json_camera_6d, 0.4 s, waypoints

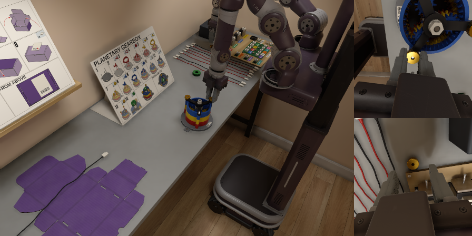R 221 -480 1867, -7 74 67, 55 -53 65, 56. L 152 -90 1355, -9 74 67, -75 -49 45, 22. Base. Camera 948, 7 -74 -67
{"right": {"position": [0.221, -0.480, 1.867], "rotation": [-0.835, -0.408, 0.369, 0.546, -0.532, 0.647], "gripper": 0.056}, "left": {"position": [0.152, -0.090, 1.355], "rotation": [-0.660, 0.458, -0.596, -0.746, -0.491, 0.450], "gripper": 0.022}, "base": [0.000, 0.000, 0.000]}

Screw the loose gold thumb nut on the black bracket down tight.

{"right": {"position": [0.221, -0.480, 1.867], "rotation": [-0.835, -0.408, 0.369, 0.546, -0.532, 0.647], "gripper": 0.056}, "left": {"position": [0.151, -0.088, 1.354], "rotation": [-0.063, 0.662, -0.747, -0.994, -0.105, -0.009], "gripper": 0.037}, "base": [0.000, 0.000, 0.000]}
